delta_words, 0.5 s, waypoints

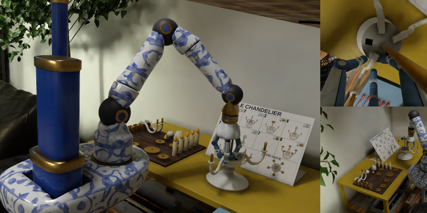R 286 454 1077, 6 99 11, 75 3 -66, 33, tips 0 -25 146, 21 12 146, -21 12 146. Base. Camera 582, 2 25 97, 100 -7 0

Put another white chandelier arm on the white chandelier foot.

R left 5 up 184 away 7 tipaway 1 ccw 14 tipright 1 open 1t500500500i501500500m500500500 B500500500
